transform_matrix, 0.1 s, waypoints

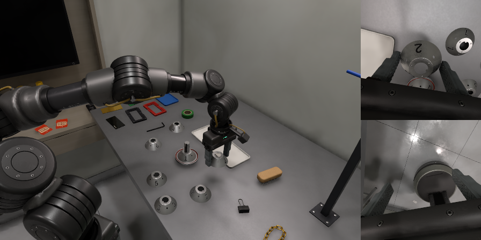R 524 68 184, 0 0 -100, 0 -100 0, 110. L 617 567 93, 0 0 -100, -53 -85 0, 74. Camera 745 -49 674, -33 76 -56, 92 40 0
right matrix: 1.000 0.000 -0.001 0.524 0.000 -1.000 -0.001 0.068 -0.001 0.001 -1.000 0.184; gripper: 0.110
left matrix: 0.850 -0.527 0.004 0.617 -0.527 -0.850 -0.003 0.567 0.005 0.000 -1.000 0.093; gripper: 0.074

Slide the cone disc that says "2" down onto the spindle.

right matrix: 1.000 -0.001 0.000 0.523 -0.001 -1.000 -0.001 0.068 0.000 0.001 -1.000 0.185
left matrix: 0.956 -0.293 -0.001 0.594 -0.293 -0.956 -0.002 0.575 0.000 0.002 -1.000 0.103; gripper: 0.071
